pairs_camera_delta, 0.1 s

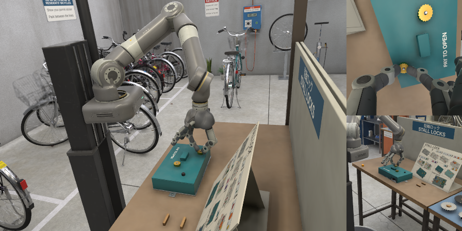R 109 130 1014, 5 91 41, -80 -22 56, 11, tips 0 -20 174, 30 111 167, 0 15 176, -30 112 167. Base. Camera 599, -10 -92 -38

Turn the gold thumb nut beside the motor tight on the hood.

position x=+0 y=+1 z=+1 rotation rx=+0.1 ry=-0.3 rz=-0.1 grip=-2 thumb thumb_x=+0 thumb_y=+1 thumb_z=+0 index index_x=+0 index_y=+0 index_z=+0 middle middle_x=+0 middle_y=-1 middle_z=+0 ring ring_x=+0 ring_y=+0 ring_z=-1 | base forward=+0 left=+0 turn_left=+0.0
